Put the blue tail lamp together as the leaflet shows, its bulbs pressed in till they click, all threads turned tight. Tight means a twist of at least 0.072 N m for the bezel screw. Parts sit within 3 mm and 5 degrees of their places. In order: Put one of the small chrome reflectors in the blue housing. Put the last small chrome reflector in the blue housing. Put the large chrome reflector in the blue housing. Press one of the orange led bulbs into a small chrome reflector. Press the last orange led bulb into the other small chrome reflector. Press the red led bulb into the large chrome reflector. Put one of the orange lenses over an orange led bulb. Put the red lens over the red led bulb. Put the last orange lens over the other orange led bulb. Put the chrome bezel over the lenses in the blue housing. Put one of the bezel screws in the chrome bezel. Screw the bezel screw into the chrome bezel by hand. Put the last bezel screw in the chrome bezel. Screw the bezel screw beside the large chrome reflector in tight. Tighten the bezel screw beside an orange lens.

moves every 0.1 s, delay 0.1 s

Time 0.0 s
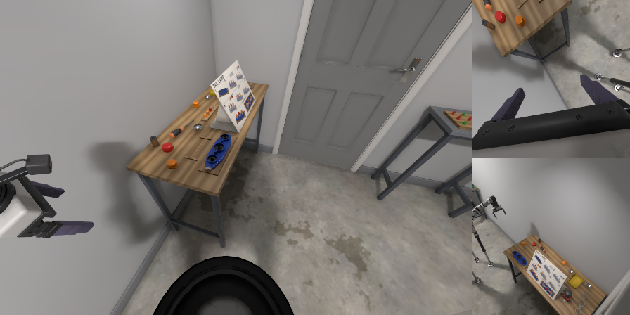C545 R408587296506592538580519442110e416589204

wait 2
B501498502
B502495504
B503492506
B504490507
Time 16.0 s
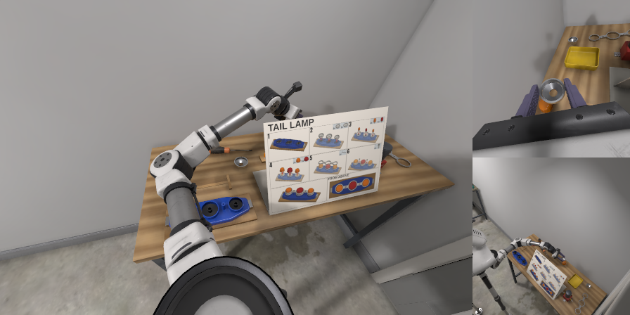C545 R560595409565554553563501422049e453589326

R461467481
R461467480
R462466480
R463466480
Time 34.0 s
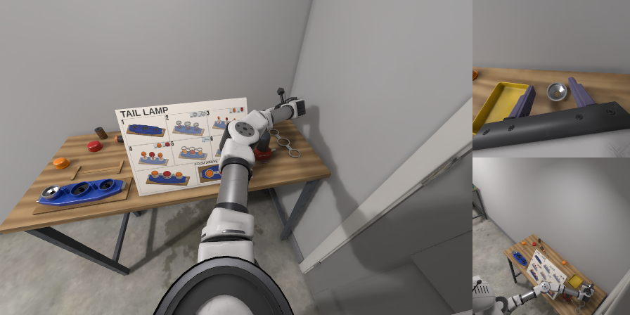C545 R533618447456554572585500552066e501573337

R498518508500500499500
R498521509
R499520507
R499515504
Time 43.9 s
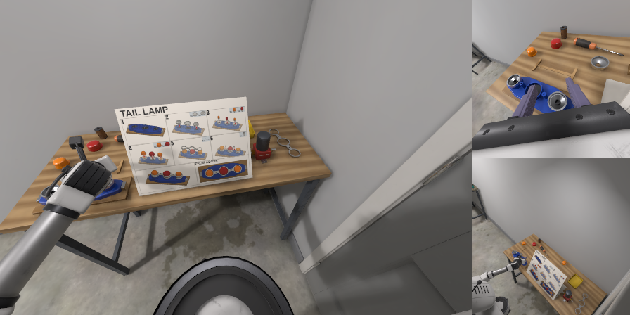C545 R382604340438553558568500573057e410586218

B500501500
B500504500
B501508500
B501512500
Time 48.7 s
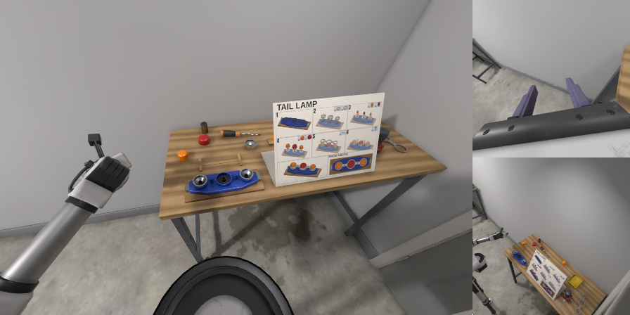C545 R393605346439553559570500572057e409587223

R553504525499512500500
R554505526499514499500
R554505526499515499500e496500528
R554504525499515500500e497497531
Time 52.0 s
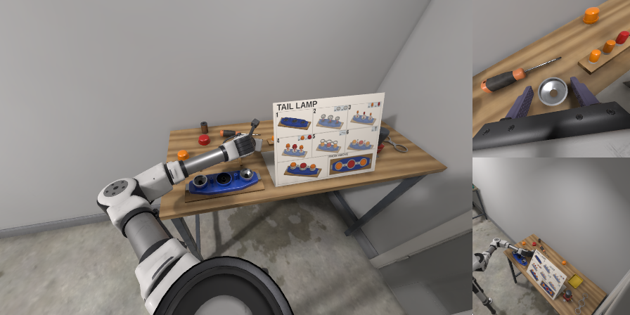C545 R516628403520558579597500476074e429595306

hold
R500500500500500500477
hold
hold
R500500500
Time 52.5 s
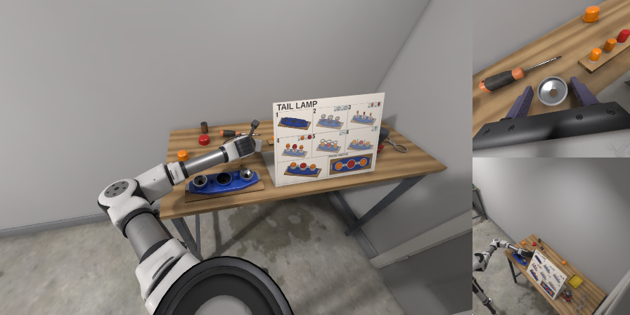C545 R516628403520558579597500476070e429596306

hold
hold
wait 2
R499490499e499491501
R498479496500501500500e494483498
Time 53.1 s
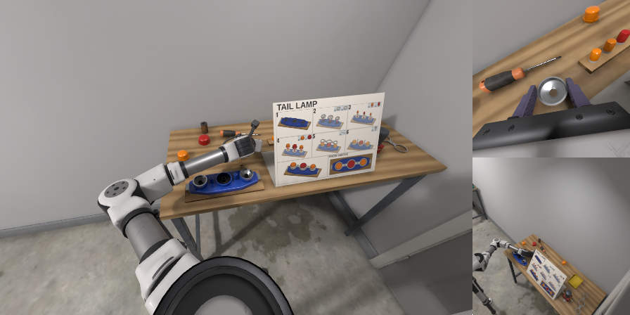C545 R516628403520558579597500476057e429596306

R492474483500506500500
R485477468500511500500
R480481458500515500500
R479485454499516500500
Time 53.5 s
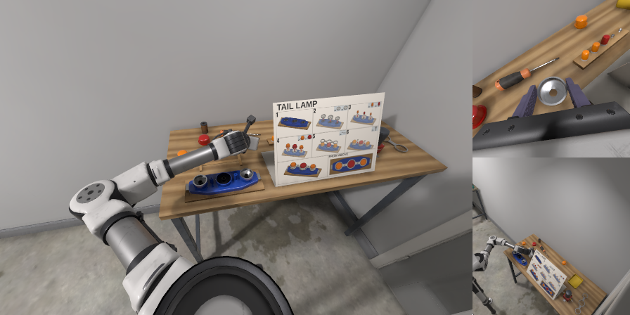C545 R511618393528558577594500466057e423588300

R479488452499517499500
R478488451499518499500
R477488450500517500500e481460437
R477489450500516500500e487461436
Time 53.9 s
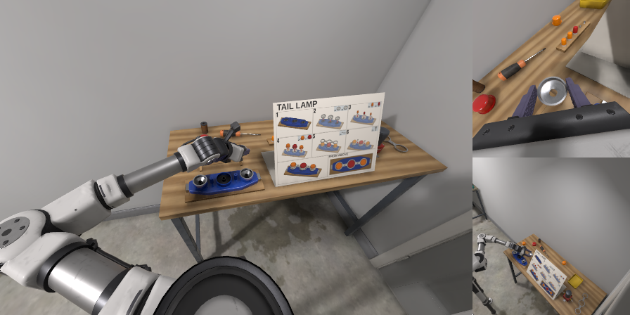C545 R502612373546558567583499444057e410578276

R479493453500514499500e492482440
R480496458500511499500e495504445
R485500468500507500500
R490502478499504500500
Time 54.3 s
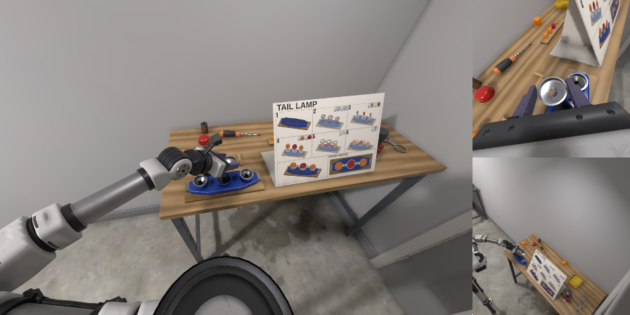C545 R493610354557557559572500430057e405570250

R495502489
hold
R500501500
hold
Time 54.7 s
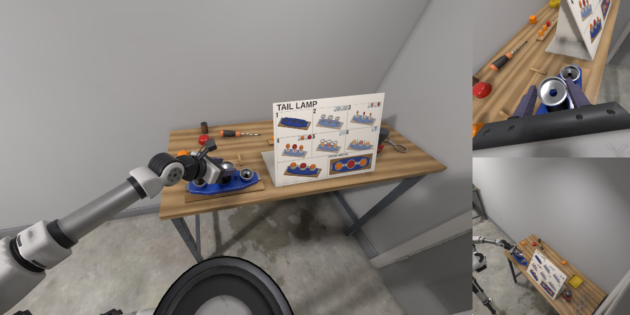C545 R491610350558558557570499429057e405573243

hold
hold
R495503494501500500500
R491507488
R492511489
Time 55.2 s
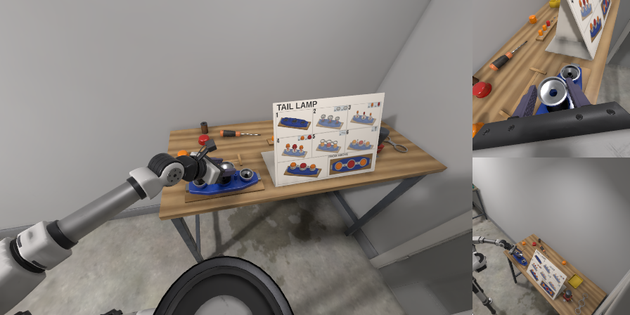C545 R490611349558558557570500429057e405574241

R496515494
R499515498500500501500
R500511500
R500509500
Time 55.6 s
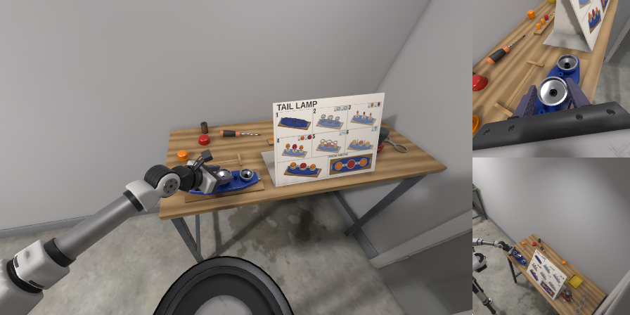C545 R488617346558557558570500429057e405578236

R500509500
R500509500
R500508500
hold
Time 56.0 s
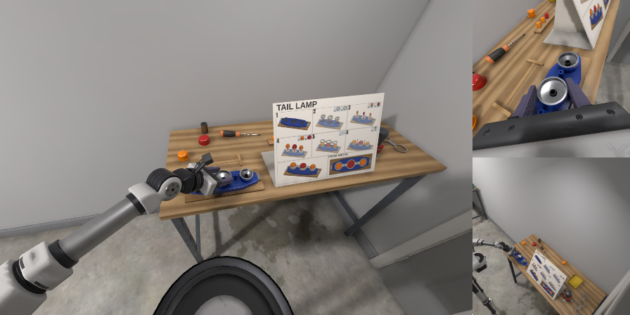C545 R488619347558557558570501429057e405579237

hold
R500502498
R500503498
R500503499
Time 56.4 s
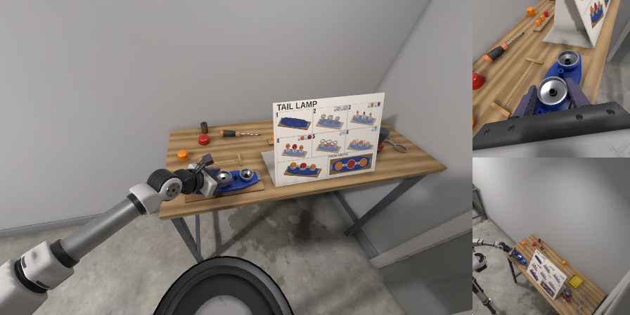C545 R488620347558557558570501429057e405579237

R500502499
hold
hold
R500500500500500500500
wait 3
R500500500500500500510
R500500500500500500509
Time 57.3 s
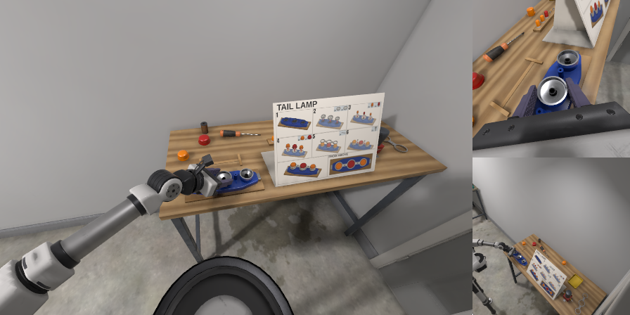C545 R488620347558557558570501429057e405580237

hold
hold
R500496500
R500487500499501500500
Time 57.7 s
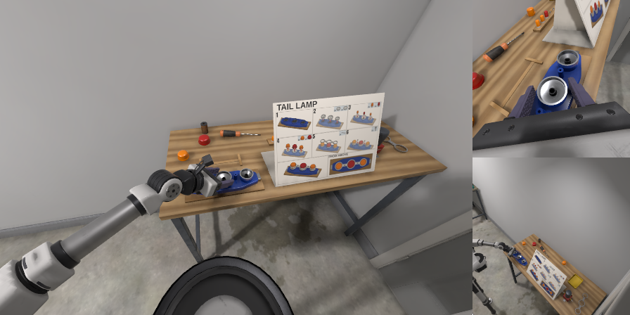C545 R488620347558557558570501429066e405580237

R504482506
R512484522
R520491537500501500500
R525499545500502500500
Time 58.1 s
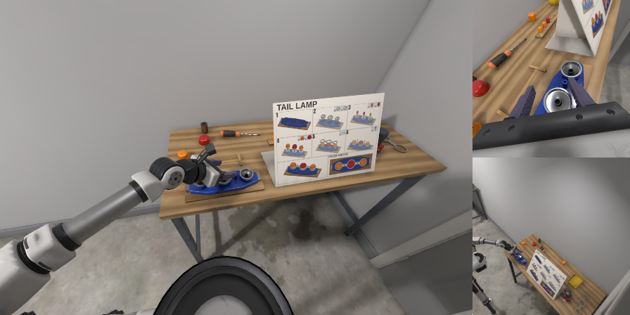C545 R492614353559558557570500428066e405576243

R526505546501502500465
R527507547501502500500
R528508546
R529509545500501500500
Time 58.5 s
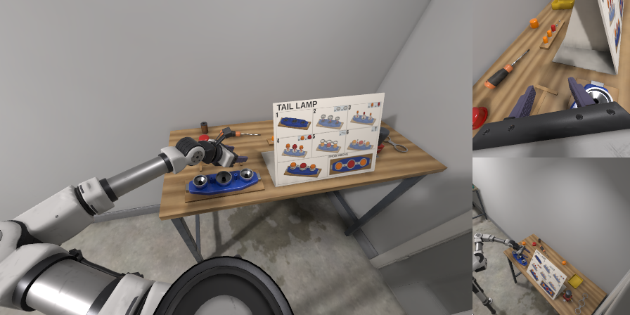C545 R503615372561557555567500426060e408574269

R530509545500501500500
R531509545501502500500
R531509544
R532509543501501500500
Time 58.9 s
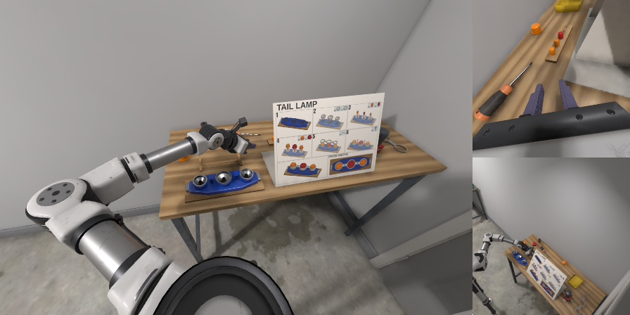C545 R515618389562557553565500424031e417577292

R534506542501501500500
R536503540500502500500
R537496532
R535484515
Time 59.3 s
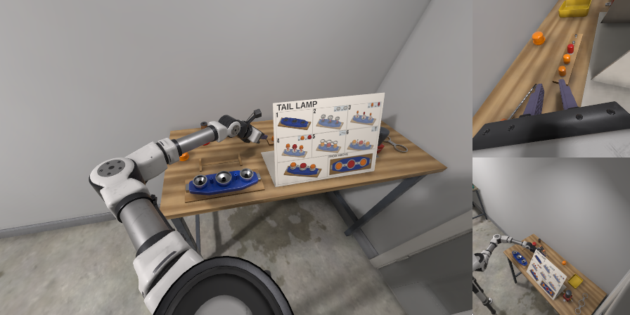C545 R532621408564557551563499422031e431581310

R529479501501500500500
R518490494
R510502494
hold
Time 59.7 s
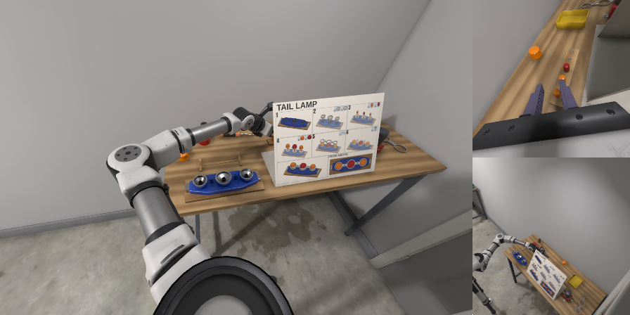C545 R542615409564557552563500422031e439576317

hold
hold
R503508502
R505515503
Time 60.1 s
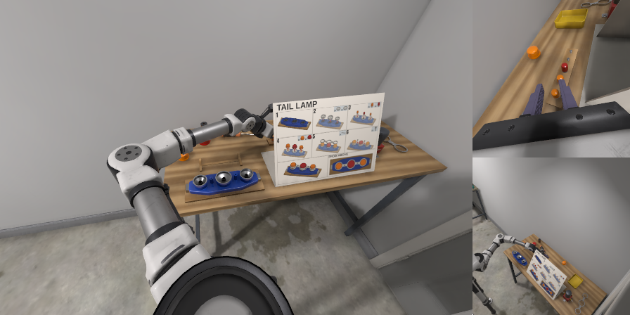C545 R543616408564556552563500422031e439576317

R505518502500501501500
R503515501
R501513500500500500500
R500512500
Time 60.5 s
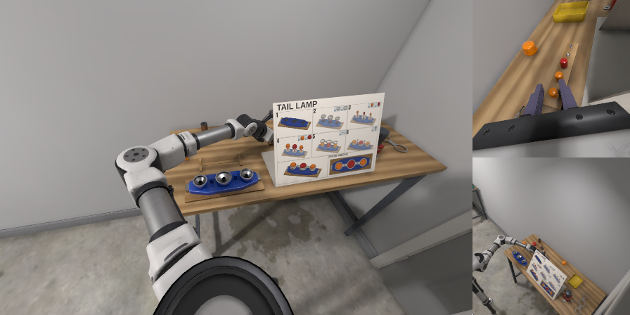C545 R545622409564557551562500422031e441579319

Re500499500
R500502500
R500500500
R500501500500500500478
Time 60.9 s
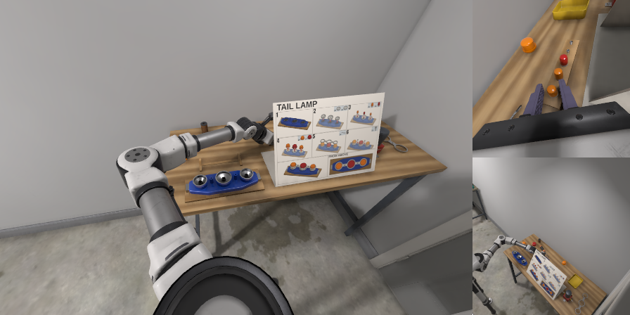C545 R545625409564557551562500422031e441580319

hold
hold
hold
hold
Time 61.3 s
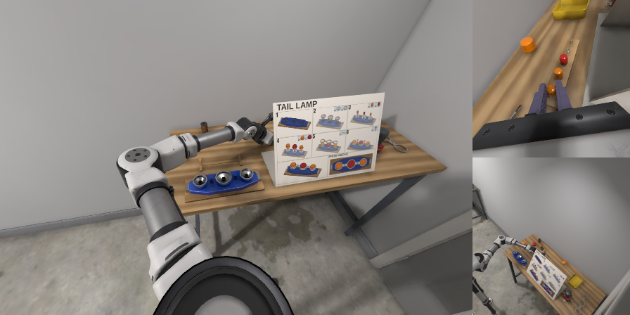C545 R545625409564557551562500422018e441580319

hold
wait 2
R500488500
R497478500
R481479496
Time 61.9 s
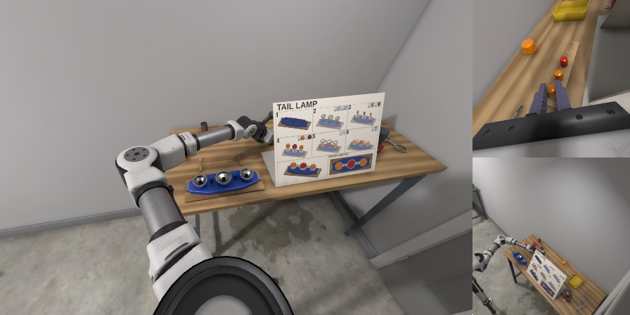C545 R545622409564557551562500422017e441579319

R464487490
R457493478
R461494466
R469492456
